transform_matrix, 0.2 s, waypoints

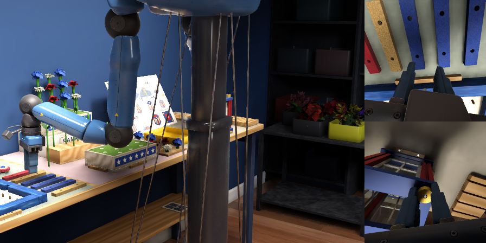R 361 -780 1035, 0 0 -100, 41 -91 0, 22. L 387 365 906, 5 3 -100, -94 33 -4, 33. Base. Camera -989 1433 1425, 55 -81 -21, -82 -57 0
right matrix: 0.914 0.405 0.001 0.361 0.405 -0.914 0.005 -0.780 0.003 -0.004 -1.000 1.035; gripper: 0.022
left matrix: -0.331 -0.942 0.052 0.387 -0.943 0.332 0.028 0.365 -0.044 -0.040 -0.998 0.906; gripper: 0.033
base: 0.000 0.000 0.000

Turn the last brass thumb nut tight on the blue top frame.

right matrix: 0.998 0.068 0.003 0.362 0.068 -0.998 0.004 -0.780 0.003 -0.004 -1.000 1.036; gripper: 0.000
left matrix: -0.331 -0.942 0.052 0.387 -0.943 0.332 0.027 0.365 -0.043 -0.040 -0.998 0.906
